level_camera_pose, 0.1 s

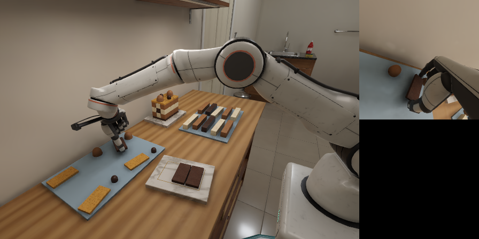R -279 462 657, 18 98 12, -50 -1 87, 60, tips 21 11 177, 22 121 178, 9 62 98, -14 57 87, -30 57 78. Base. Camera 509, 0 47 88, 100 1 0
R430616414518598512450499587060t500500500i500500500m500500500r500500500l500500500 B500500500

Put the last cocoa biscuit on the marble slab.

R434610412519598511455499589045t501507500i500493500m500500496r499501497l500501497
